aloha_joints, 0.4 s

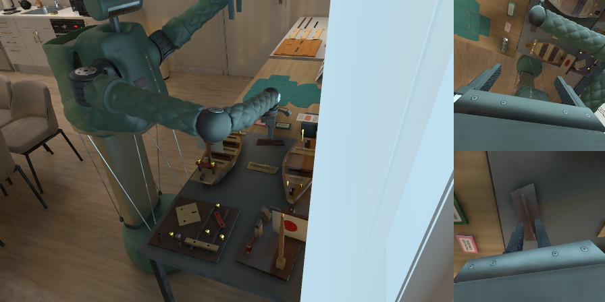R joints 84 7 -103 94 -97 76 -107, 667 213 50, 0 0 -100, 27 -96 0, 24. L joints 130 51 -88 120 -51 106 -98, 523 198 623, 0 0 -100, 14 -99 0, 110. Torso joints 697. Camera 1043 -1044 907, -36 73 -58, 92 39 -8
[2.261, 0.897, -1.528, 2.087, -0.898, 1.842, -1.711, 1.00, 1.475, 0.125, -1.806, 1.645, -1.698, 1.329, -1.866, 0.22, 0.697]

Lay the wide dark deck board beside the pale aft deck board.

[2.261, 0.897, -1.528, 2.087, -0.898, 1.842, -1.711, 1.00, 1.449, 0.117, -1.824, 1.622, -1.719, 1.309, -1.872, 0.22, 0.697]
